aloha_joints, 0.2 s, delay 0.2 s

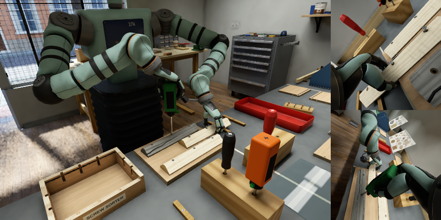R joints 50 34 -41 112 86 -92 41, 425 -17 1005, -7 4 -100, 54 84 0, 36, tips 21 16 104, 16 64 105, 3 64 105. L joints 58 49 -85 104 42 -73 113, 473 156 826, 0 -1 -100, -100 -2 0, 42, tips 13 -11 104, 18 -65 105, 4 -65 105. Torso joints 310. Base. Camera 933 -387 1251, -75 51 -43, 58 81 -5
[1.016, 0.849, -1.492, 1.811, 0.736, -1.279, 1.968, 0.52, 0.013, -0.011, 0.104, 0.018, -0.065, 0.105, 0.004, -0.065, 0.105, 0.876, 0.588, -0.713, 1.963, 1.506, -1.608, 0.713, 0.44, 0.021, 0.016, 0.104, 0.016, 0.064, 0.105, 0.003, 0.064, 0.105, 0.310, 0.000, 0.000, 0.000]

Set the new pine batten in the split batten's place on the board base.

[1.034, 0.881, -1.476, 1.867, 0.777, -1.317, 1.971, 0.34, 0.016, -0.041, 0.097, 0.017, -0.045, 0.101, 0.004, -0.054, 0.102, 0.875, 0.590, -0.711, 1.962, 1.509, -1.606, 0.708, 0.25, 0.020, 0.039, 0.097, 0.017, 0.047, 0.102, 0.003, 0.058, 0.103, 0.310, 0.000, 0.000, 0.000]
